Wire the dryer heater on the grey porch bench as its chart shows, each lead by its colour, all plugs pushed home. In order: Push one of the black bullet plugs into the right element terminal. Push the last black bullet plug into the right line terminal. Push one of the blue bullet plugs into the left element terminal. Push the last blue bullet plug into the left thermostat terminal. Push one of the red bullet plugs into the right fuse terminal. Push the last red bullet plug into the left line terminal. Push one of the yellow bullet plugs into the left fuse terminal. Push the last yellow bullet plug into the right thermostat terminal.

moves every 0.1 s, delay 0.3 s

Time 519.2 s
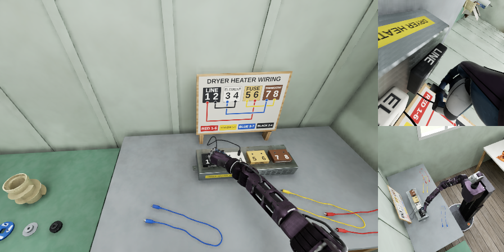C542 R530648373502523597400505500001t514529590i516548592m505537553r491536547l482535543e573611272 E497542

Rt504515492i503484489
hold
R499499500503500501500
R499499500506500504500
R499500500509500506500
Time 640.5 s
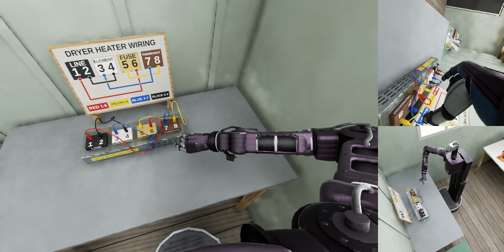C553 R498628329457554572414499449049t513497604i512581605m505536562r492534555l482533550e594575292 E485553

hold
hold
hold
hold
R499501500
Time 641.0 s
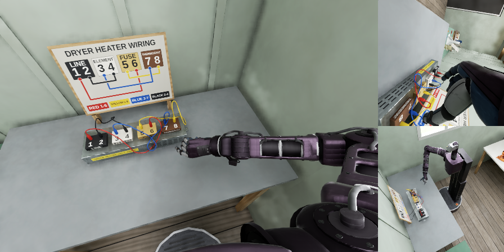C553 R498628328456554572414499449049t513497604i512581605m505536562r492534555l482533550e594575291 E485553

hold
hold
R499500499
hold
hold
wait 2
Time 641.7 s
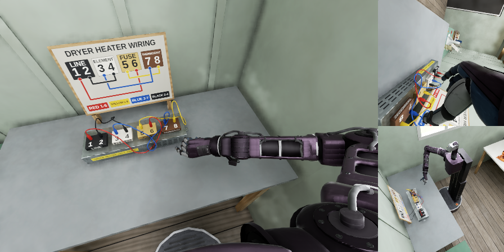C553 R498628328456554572414499449049t513497604i512581605m505536562r492534555l482533550e594575291 E485553

hold
hold
hold
hold
hold
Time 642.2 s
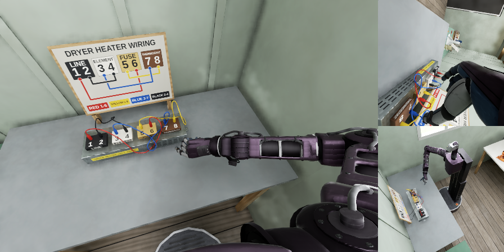C553 R498628328456554572414499449049t513497604i512581605m505536562r492534555l482533550e594575291 E485553

done
